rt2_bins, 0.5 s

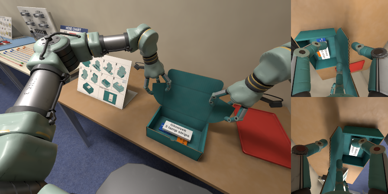R 528 -149 1003, 24 17 -96, -79 61 -8, 65, tips 0 -41 147, 35 20 146, -36 20 146. L 574 131 1005, 17 -24 -96, 94 33 9, 66, tips 0 41 146, 36 -21 147, -35 -20 147. Base. Head 20 40. Camera 108 29 1348, 71 26 -65, 35 -94 0

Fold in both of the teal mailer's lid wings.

0 124 137 123 141 137 63 137 128 128 128 128 128 128 128 128 128 122 121 122 119 141 193 136 128 128 128 128 128 128 128 128 128 128 128 128 128 128
